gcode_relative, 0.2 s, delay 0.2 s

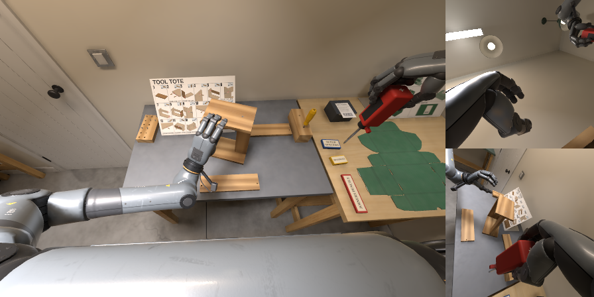R 419 -420 493, 2 -3 -100, 68 73 -1, 36, tips 10 20 122, 26 72 124, 6 73 124, -14 43 57. L 471 -11 355, 86 -50 -2, 4 11 -99, 44, tips 17 -17 123, 26 -77 124, 6 -77 124, -15 -77 121. Base. Head -2 58. Camera 120 -4 782, 53 -2 -85, -4 -100 0

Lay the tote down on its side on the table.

T1 G91 G1 X0.0 Y0.0 Z0.0 A0.0 B0.0 C0.0 S21.5
T2 G91 G1 X18.3 Y-4.3 Z-26.6 A-1.5 B0.4 C3.8 S44.1
